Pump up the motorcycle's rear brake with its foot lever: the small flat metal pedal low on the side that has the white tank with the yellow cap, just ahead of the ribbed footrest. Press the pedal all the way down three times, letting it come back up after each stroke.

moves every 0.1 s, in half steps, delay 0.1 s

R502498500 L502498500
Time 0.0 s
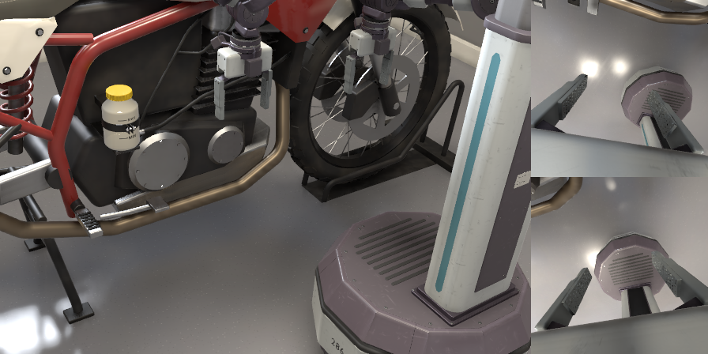C532 R569683643500600500584500554104e633616629 L494677590500600500584500554104e498584535

R502502500 L502500500
R502508500e500510502 L502508498e500510500
R502518500e498520500 L502518498e500520500
R502530498e496534497 L502530498e500532500
R500540498e498542502 L502538500e500542502
R502548500e501546508 L502548500e502548502
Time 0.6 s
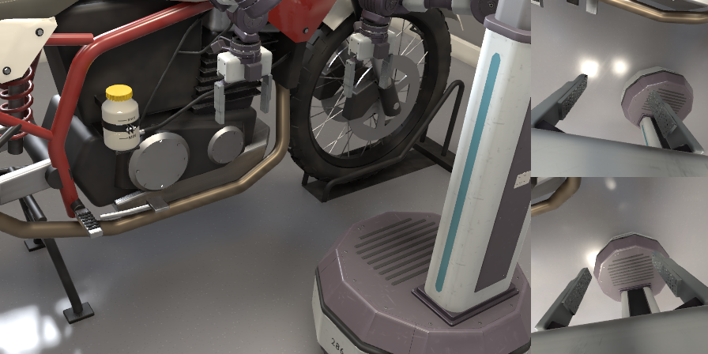C532 R570687643500600500584500554104e633622629 L494682590500600500584500554104e498589535

R502556500e504546521 L502556500e504552503
R502556500e504546521 L500556498e504550501
R502550500e502546511 L502548500e502548500
R500544498e500546500 L502542500e500546500
R500540498e497546495 L502540500e498544500
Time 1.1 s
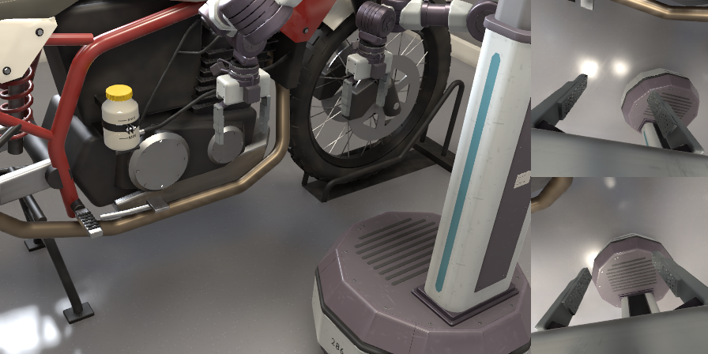C532 R570700643501600500584500554104e634633632 L494695590500600500584500554104e499601535

R500542498e498544500 L500542498e498544500
R502542500e498544500 L500540500e500544500
R502546500e499544504 L502544500e500546500
R502542500e498546500 L502542500e500546500
R502546500e500546502 L502546498e500546500
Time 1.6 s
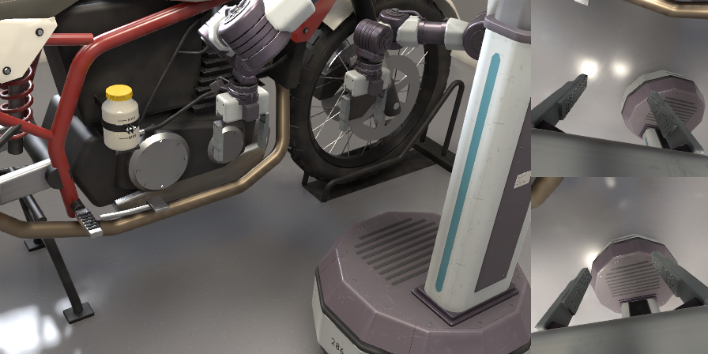C532 R569711643500600500584500554104e634644632 L494705590500600500584500554104e499612535

R500542500e498546498 L500542498e500544500
R502546500e499546504 L502544498e500546500
R502542498e498546498 L502540500e500546502
R502544500e498546500 L502542500e500546502
R500542498e498546498 L500542500e500546502
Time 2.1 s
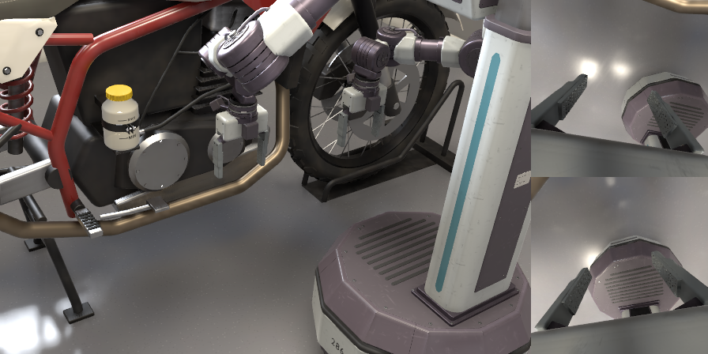C532 R570722643500600500584500554104e634655632 L494716590500600500584500554104e498623535

R500544500e498546502 L500544500e500546500
R502544500e500546502 L502544500e500546500
R502544500e499546504 L502544500e500546500
R502544500e498546500 L502542500e500544500
R500544500e498546500 L500542500e500546500
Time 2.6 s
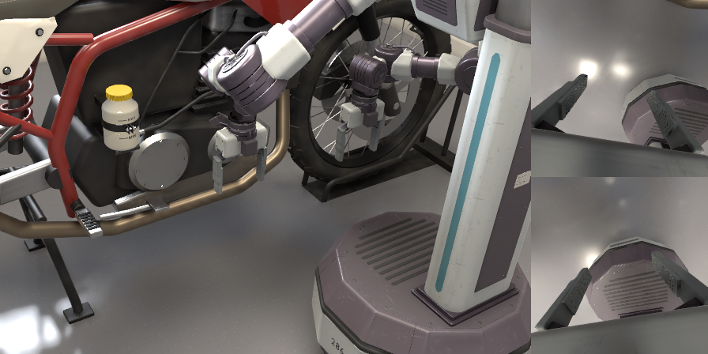C532 R570733643500600500584500554104e634666632 L494728590500600500584500554104e498635535

R500542500e498546498 L500542500e498544500
R502538498e497546491 L502538498e498544500
R502530498e493544481 L502530498e496538499
R502520498e493530484 L502518500e496526499
Re495514495 L500508500
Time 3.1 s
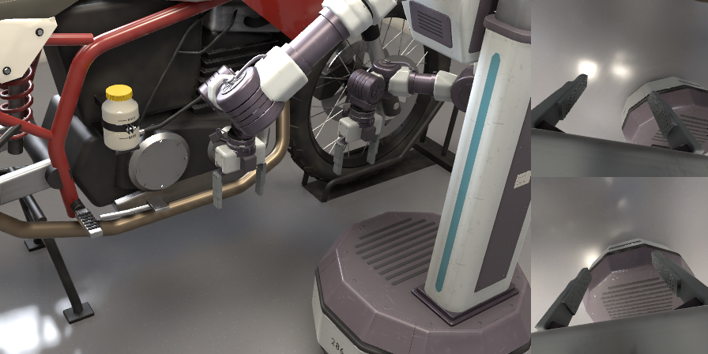C532 R570743643500600500584500554104e633677629 L494737590500600500584500554104e498644535

hold
hold
hold
hold
L487500504503496505460
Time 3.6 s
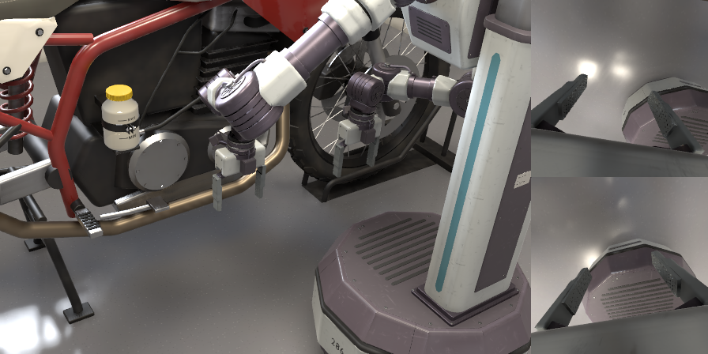C532 R570743643500600500584500554104e633677629 L494737590500600500584500554104e498644535

L472500509508490510460
L453502514514484513460
L442504518518480515460
L431504520519478520460
L429504522520476522460
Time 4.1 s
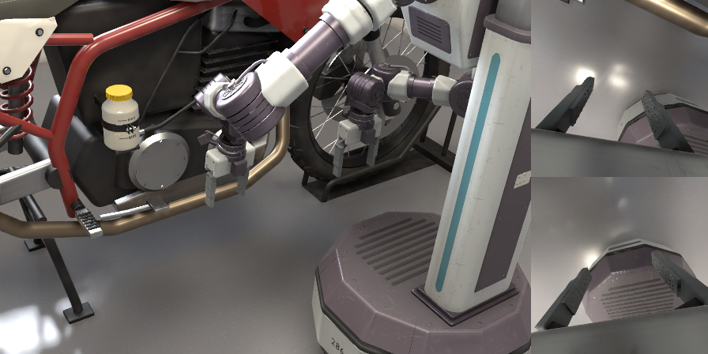C532 R570743643500600500584500554104e633677629 L482739594489599510576502565072e499643531

L425504521520476522460
L425504521522476522460
L421506522522474522460
L425508521522474522460
L425510521522474522464
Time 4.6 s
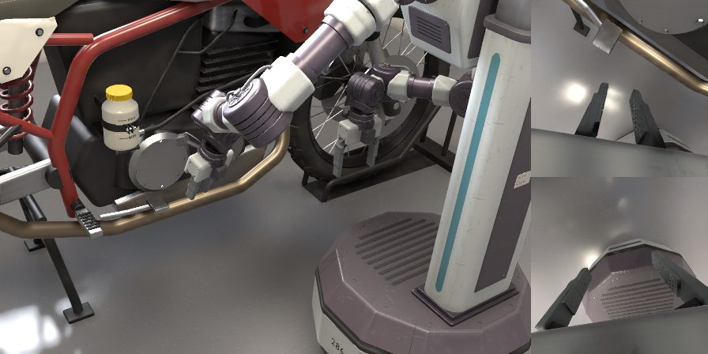C532 R570743643500600500584500554104e633677629 L464741599469592522560501580027e503645528

L426510517522474522500
L428514517520474522500
L429518520520476524500
L438524519520476522500
L448526515519480520500
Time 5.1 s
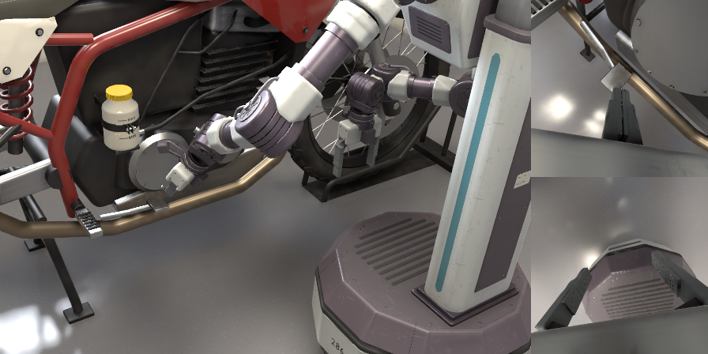C532 R570743643500600500584500554104e633677629 L446745603448581528543496590000e508654533

L461524513512486512500
L474524511
L486524508
L498526502
L502516498
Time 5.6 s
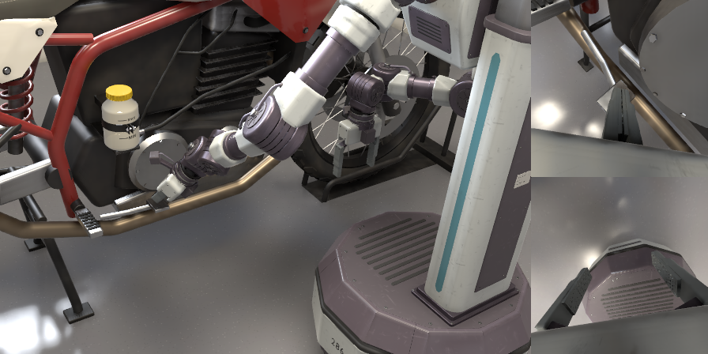C532 R570743643500600500584500554104e633677629 L440752605442576529537493593000e511659542

L502506500
hold
hold
L504522499
L506536499
L509546497
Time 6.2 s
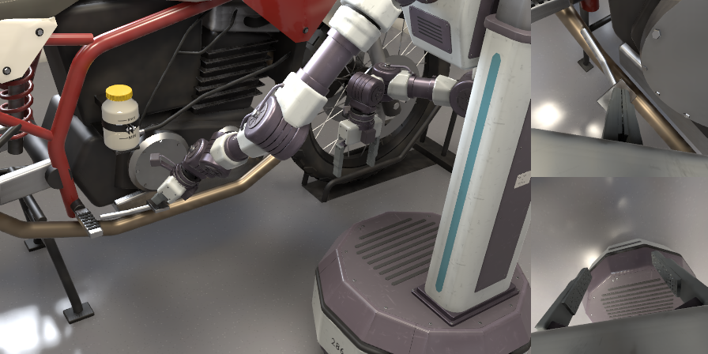C532 R570743643500600500584500554104e633677629 L440753606442576529537493593000e512660544

L509548496
L509548496
L509546494
L511544494
L511546494
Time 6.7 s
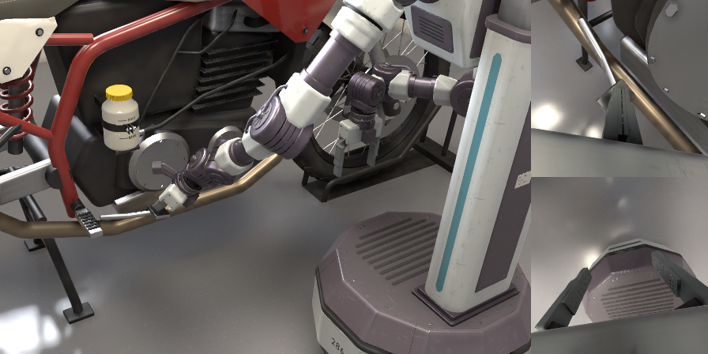C532 R570743643500600500584500554104e633677629 L440757606441575530537493592000e513663548

L511546494
L511544494
L511544494
L512546492
hold
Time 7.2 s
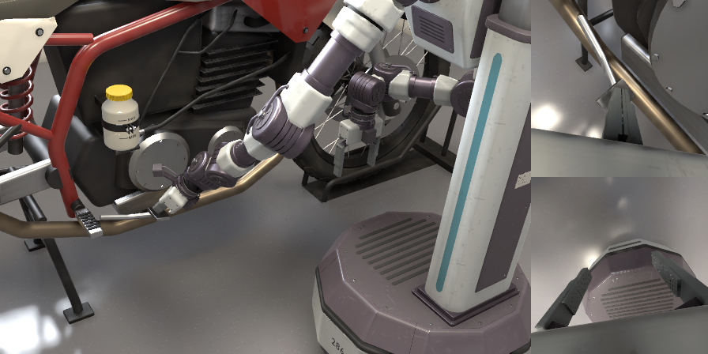C532 R570743643500600500584500554104e633677629 L440759606440574530537493593000e514663549

hold
L511530494
L507512495
L505490495e486484477
L501474496
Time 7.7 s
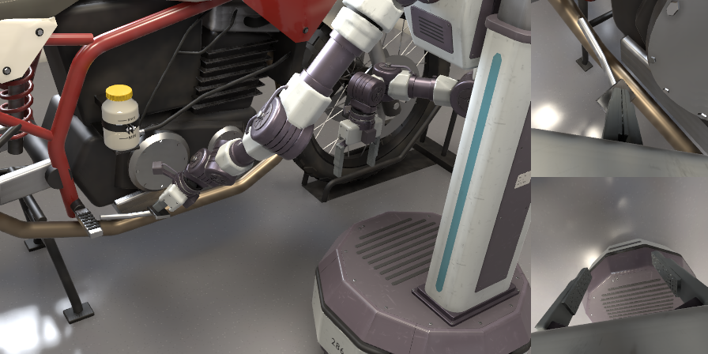C532 R570743643500600500584500554104e632677629 L440755606441575529537493593000e513662546

L500468498
L500472500
R500498500 L502494500
L500510500
L506532499
